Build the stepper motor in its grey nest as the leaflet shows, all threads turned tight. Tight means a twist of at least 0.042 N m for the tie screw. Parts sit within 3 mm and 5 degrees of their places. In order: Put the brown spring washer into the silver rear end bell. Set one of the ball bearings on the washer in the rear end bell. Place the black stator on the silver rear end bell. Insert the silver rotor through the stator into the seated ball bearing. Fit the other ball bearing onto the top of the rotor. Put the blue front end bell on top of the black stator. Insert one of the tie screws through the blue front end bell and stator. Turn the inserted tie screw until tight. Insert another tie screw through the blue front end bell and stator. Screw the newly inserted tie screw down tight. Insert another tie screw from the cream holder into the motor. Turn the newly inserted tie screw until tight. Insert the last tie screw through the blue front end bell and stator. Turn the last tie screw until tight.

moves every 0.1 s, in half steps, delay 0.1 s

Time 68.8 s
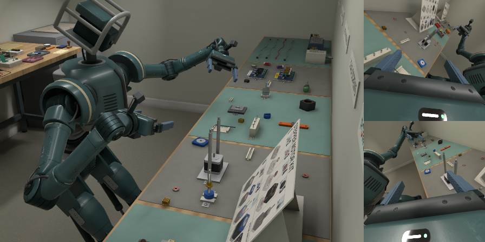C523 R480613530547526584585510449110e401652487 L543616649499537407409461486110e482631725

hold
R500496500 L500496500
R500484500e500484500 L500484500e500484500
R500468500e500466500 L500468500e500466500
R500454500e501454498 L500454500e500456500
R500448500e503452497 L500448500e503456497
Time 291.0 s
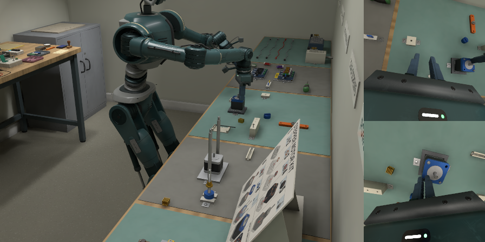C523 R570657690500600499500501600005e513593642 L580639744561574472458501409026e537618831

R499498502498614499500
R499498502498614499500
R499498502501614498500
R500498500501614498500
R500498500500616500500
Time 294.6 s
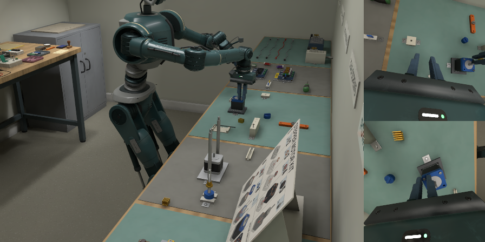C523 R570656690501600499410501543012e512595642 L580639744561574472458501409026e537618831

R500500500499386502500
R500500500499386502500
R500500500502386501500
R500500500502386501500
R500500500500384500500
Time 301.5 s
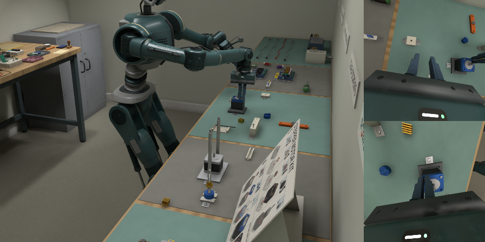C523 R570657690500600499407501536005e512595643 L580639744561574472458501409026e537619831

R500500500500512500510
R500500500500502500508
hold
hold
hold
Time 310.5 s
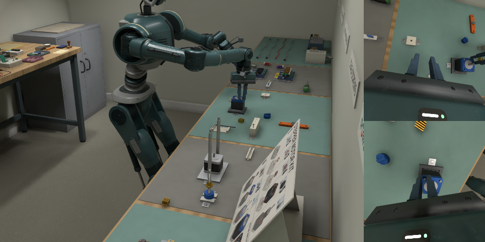C523 R570657690501600499400501497013e512595642 L580639744561574472458500409026e537619831

hold
hold
hold
hold
hold
R500500500500534500500
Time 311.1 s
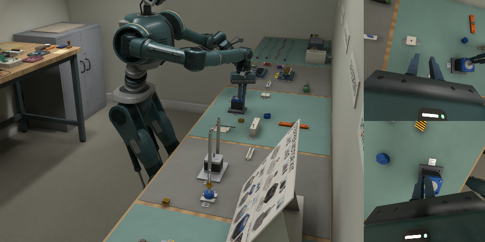C523 R570657690501600499400501497005e512595642 L580639744561574472458501409026e537619831

R500500500500566500500
R500500500500582500500
R500500500500576500500
R500500500500548500500
R500500500500518500510
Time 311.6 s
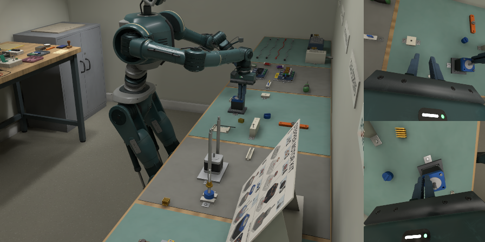C523 R570657690500600499412501547005e512596642 L580639744561574472458500409026e537619831

R500500500500504500508
hold
hold
hold
hold
R500492500500478500505
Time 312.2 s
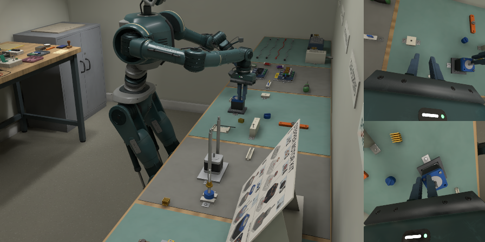C523 R570657690500600499416501554013e512596642 L580639744561574472458501409026e537619831

R501484498500456500500
R500472489500446500500
R500464476500446500500
R501468452500446500500
R503480434500448500500
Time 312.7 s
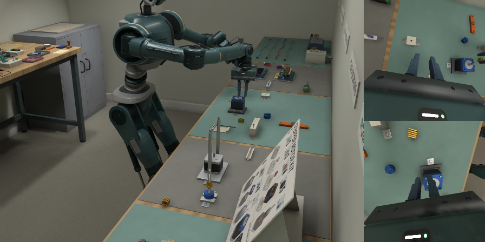C523 R570651686501600499401501517018e512593641 L580639744561574472458500409026e537619831

R503492418500448500500
R504498410500446500500
R505500408500446500500
R505500408500446500500
R503500408500446500500
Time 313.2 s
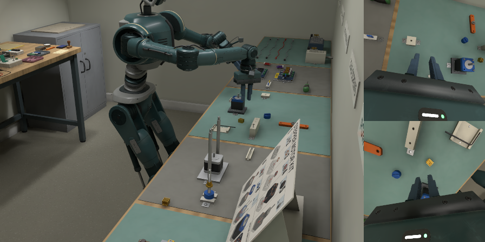C523 R571649664501600499405500469018e505591631 L580639744561574472458500409026e537619831

R503500408500446500500
R505500408500446500500
R505500408500446500500
R503502408500446500500
R503504412500446500500
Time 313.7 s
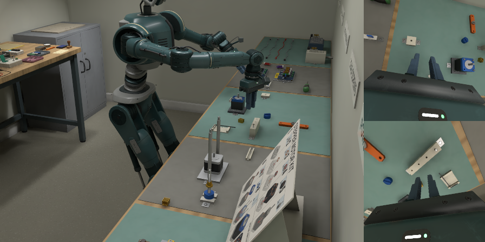C523 R572649639501600500431500428018e499591624 L580639744561574472458500409026e537619831

R502514425500446500500
R503524443498450499500
R502534466498468499500
R501536483
R501528494500498500500
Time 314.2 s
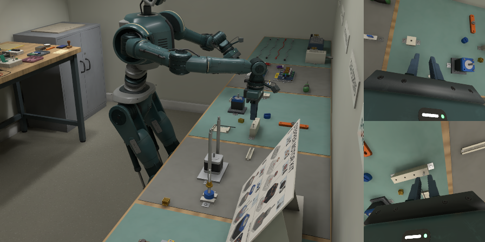C523 R573655624501600499463499407018e498593623 L580639744561574472458501409026e537619831

R500516500
hold
hold
R501500498
hold
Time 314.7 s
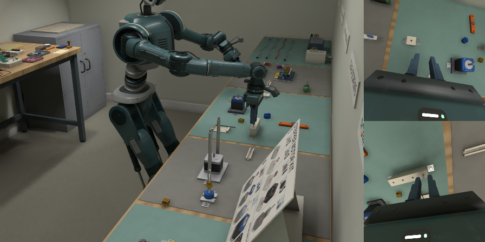C523 R573658624500600499463499407018e498595623 L580639744561574472458500409026e537619831

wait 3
R501502503
R503504503
R503508503
R501510503
R499510502
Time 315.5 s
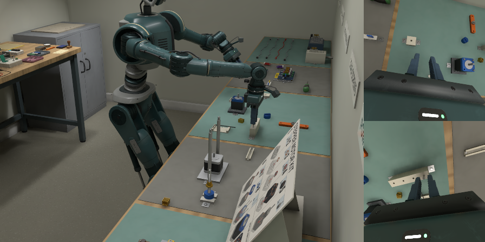C523 R574658624501600499463499407018e499596624 L580639744561574472458500409026e537619831

R500508500
R500506500
R500504500
hold
R500502500500500500482
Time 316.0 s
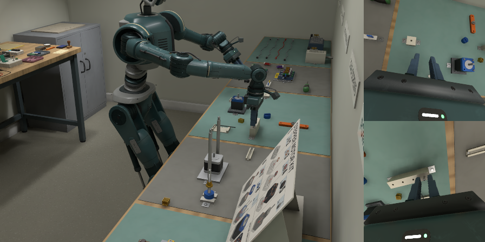C523 R574660624501600499463499407018e499596624 L580639744561574472458500409026e537619831

hold
hold
hold
hold
hold
R500492500501460498500
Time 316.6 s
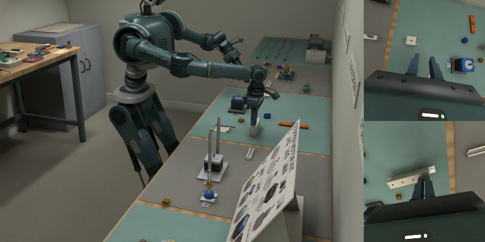C523 R574661624501600499463499407005e499597624 L580639744561574472458501409026e537619831

R500480500501422498500
R500460500500406500500
R500440500500404500500e502462496
R499422502500404500500e500454496
R498416504500404500500e497460497
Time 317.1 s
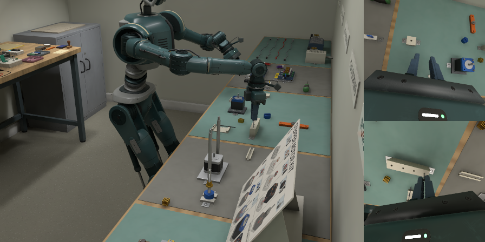C523 R574653624501600500524499403005e498592623 L580639744561574472458501409026e537619831

R496426518500404500500
R496442533500404500500
R493466556500404500500
R491484575500402500500
R491496586500404500500
